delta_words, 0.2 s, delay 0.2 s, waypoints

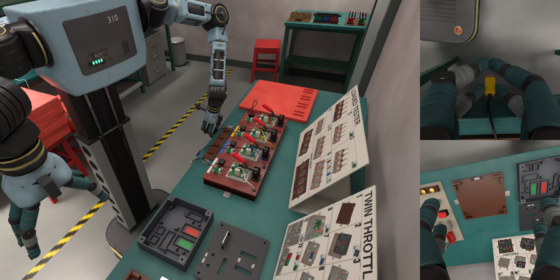R -275 368 250, 0 100 0, 59 0 81, 112, tips 19 -66 131, 19 66 131, -19 66 131, -19 -66 131. L -38 725 935, -18 98 7, 52 3 86, 0, tips 18 5 131, 19 -7 131, -19 -13 131, -19 14 131. Base. Camera 707, -3 64 77, 100 5 0

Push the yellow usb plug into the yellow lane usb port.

R right 1 tipaway 0 L up 11 tipaway 0t500500499i500502498m500507498r500494498 B500500500
